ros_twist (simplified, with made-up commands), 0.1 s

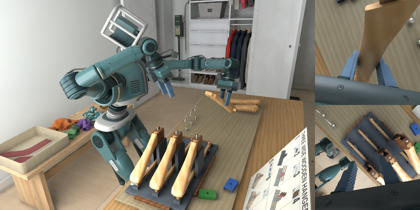R 416 -248 326, 23 26 -94, 85 -52 6, 44. L 554 133 147, -7 -38 -92, -80 57 -18, 35. Base. Camera 837 -1083 678, -45 80 -40, 88 47 -6

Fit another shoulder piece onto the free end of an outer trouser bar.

right_twist: {linear: {x: 0.069, y: 0.247, z: 0.080}, angular: {x: 0.69, y: -0.35, z: -1.13}}
right_gripper: {position: 0.044}
left_twist: {linear: {x: -0.060, y: -0.186, z: 0.121}, angular: {x: -0.68, y: 0.74, z: 1.06}}
left_gripper: {position: 0.000}
cmd_vel: {linear: {x: 0.000, y: 0.000}, angular: {z: 0.00}}
